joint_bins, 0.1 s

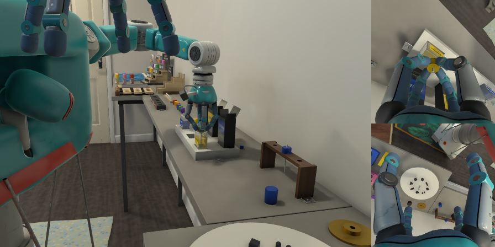R joints 104 56 -55 121 123 -102 5, 295 -140 324, 0 0 -100, 0 100 0, 126, tips 0 -73 123, 72 0 123, 0 72 123, -72 0 123. L joints 41 95 -46 122 -88 80 -126, 346 425 89, -1 0 -100, -97 -25 1, 16, tips 0 15 122, 15 0 122, 0 -15 122, -15 0 123. Torso joints 468. Base. Camera 424 -423 321, -14 96 -25, 99 15 1

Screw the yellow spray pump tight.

128 128 128 128 128 128 128 255 128 128 128 128 128 128 128 128 128 128 128 128 128 127 129 128 127 129 87 3 128 133 130 134 127 131 129 122 131 122 127 132 128 128 128 128
